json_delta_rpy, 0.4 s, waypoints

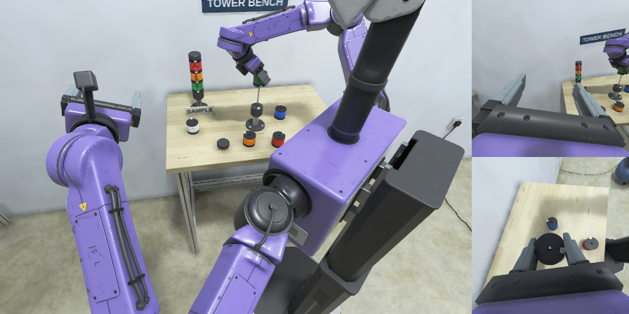R 456 -225 1078, -17 -63 -76, -96 27 0, 50. L 424 329 1259, 83 -55 -7, -54 -77 -34, 94. Base. Camera -63 479 1541, 46 -52 -72, -72 -69 3

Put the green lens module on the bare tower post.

{"right": {"position": {"x": 0.4, "y": 0.7, "z": -77.6}, "rotation": {"roll": 0.1, "pitch": 0.0, "yaw": 0.0}, "grip": 0.36}, "left": {"position": {"x": 0.1, "y": 0.1, "z": 0.0}}, "base": {"forward": 0.1, "left": 0.0, "turn_left": 0.0}}
